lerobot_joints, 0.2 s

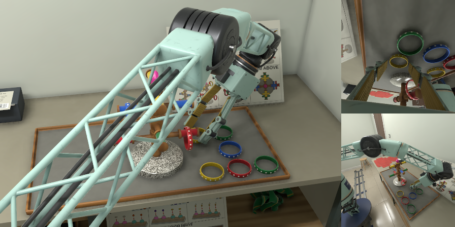R joints 40 76 41 21 95 31, 805 -492 839, -16 59 -79, -97 -26 0, 82. Torso joints 144. Camera -222 -197 1642, 80 -16 -57, -19 -98 1
{"j1.pos": 39.8, "j2.pos": 76.3, "j3.pos": 41.1, "j4.pos": 20.6, "j5.pos": 94.8, "j6.pos": 30.8, "grip.pos": 47, "t1.pos": 144.4}

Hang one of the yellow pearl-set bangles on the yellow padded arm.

{"j1.pos": 39.8, "j2.pos": 76.3, "j3.pos": 41.0, "j4.pos": 20.6, "j5.pos": 94.8, "j6.pos": 30.8, "grip.pos": 35, "t1.pos": 144.4}
